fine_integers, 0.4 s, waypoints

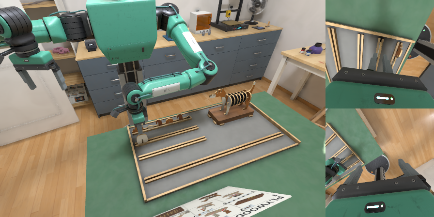R 427 -350 390, -1 0 -100, -39 -92 0, 110. L 495 -59 121, 0 1 -100, -100 -3 0, 18. Base. Camera 1040 -106 687, -74 23 -64, 32 95 -3
42690,-35007,39004,30786,-6229,-98,11000,49493,-5863,12117,-22463,21884,120,1750,0,0,0

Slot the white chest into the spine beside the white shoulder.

42689,-34939,39032,30826,-6053,-56,11000,49613,-7381,10117,-22319,22096,4,1750,2,-1,6
